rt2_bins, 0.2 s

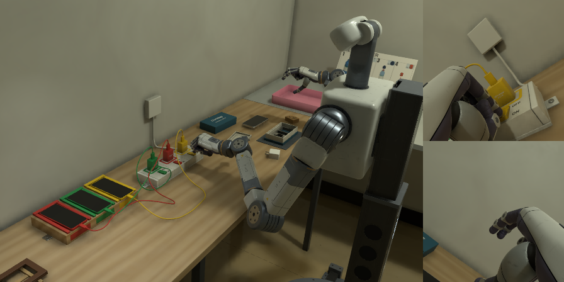R 458 -521 221, 70 11 -70, 70 10 71, 69, tips 15 5 124, 23 88 126, 6 89 125, -10 40 66, -22 40 59. L 615 50 55, 67 3 -74, -74 -4 -67, 0, tips 21 -44 81, 17 -48 125, 6 -43 74, -10 -40 66, -22 -39 60. Base. Camera -246 1421 894, 45 -78 -44, -85 -52 5

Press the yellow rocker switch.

0 128 128 128 128 128 128 73 128 128 128 128 128 128 128 128 128 128 128 128 128 128 128 128 128 120 128 128 128 255 128 128 128 128 128 128 128 128 128 128 128 128 128 128 128 128 128 128
